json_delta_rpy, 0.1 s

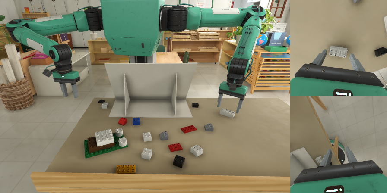R 450 -219 848, 0 0 -100, 4 -100 0, 46. L 282 548 784, 1 0 -100, -45 -89 0, 78. Base. Camera 1081 337 1211, -86 -23 -45, -25 97 -1

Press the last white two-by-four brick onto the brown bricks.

{"left": {"position": {"x": 0.3, "y": 0.6, "z": -6.0}}}
